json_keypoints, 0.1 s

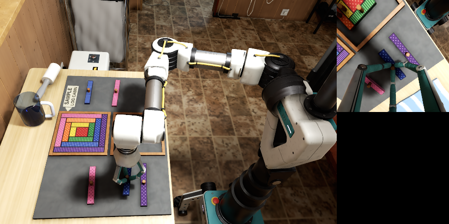R 546 27 60, 0 0 -100, -32 95 0, 9, tips 0 -12 199, 10 5 199, -9 5 199. Base. Camera 530 456 953, -13 -63 -77, -99 7 11
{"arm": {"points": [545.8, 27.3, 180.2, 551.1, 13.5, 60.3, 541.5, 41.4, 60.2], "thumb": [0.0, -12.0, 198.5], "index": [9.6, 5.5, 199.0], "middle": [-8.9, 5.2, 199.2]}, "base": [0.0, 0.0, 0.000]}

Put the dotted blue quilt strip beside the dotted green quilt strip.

{"arm": {"points": [525.7, -18.5, 197.0, 529.3, -27.7, 77.0, 522.7, -8.9, 77.0], "thumb": [0.0, -9.1, 197.5], "index": [4.9, 2.8, 197.0], "middle": [-3.7, 2.6, 197.1]}, "base": [0.0, -0.2, 0.000]}
